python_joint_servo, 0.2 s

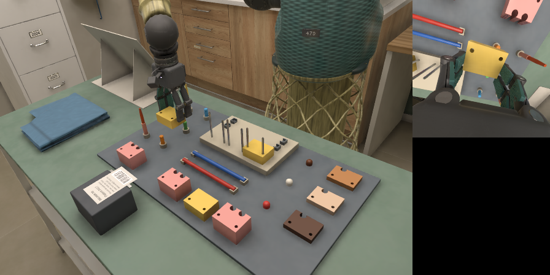R joints 141 36 23 114 -59 -52 -120, 675 -283 141, 0 -1 -100, -31 -95 1, 70. Torso joints 647. Base. Camera 1342 215 618, -70 -42 -58, -45 89 -10
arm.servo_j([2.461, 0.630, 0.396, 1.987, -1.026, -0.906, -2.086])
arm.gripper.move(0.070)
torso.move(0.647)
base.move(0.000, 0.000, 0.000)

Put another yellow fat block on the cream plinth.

arm.servo_j([2.498, 0.587, 0.426, 2.046, -1.000, -0.901, -2.026])
arm.gripper.move(0.060)
